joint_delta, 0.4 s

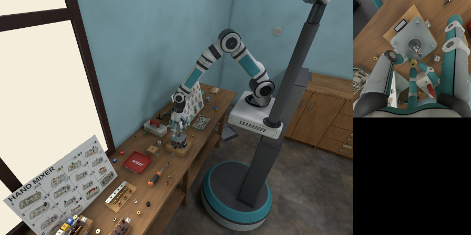R joints -33 37 112 15 29 22, 460 301 121, -3 13 -99, 100 -3 -4, 27, tips 0 -21 146, 100 -32 140, 16 16 146, -10 18 146, -99 -32 140. Torso joints 742. Base. Camera -25 1137 958, 41 -69 -60, -85 -52 2

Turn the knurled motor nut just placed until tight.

R497514470478547260501t500498500i512496489m498501500r497500500l487496489 B500500500
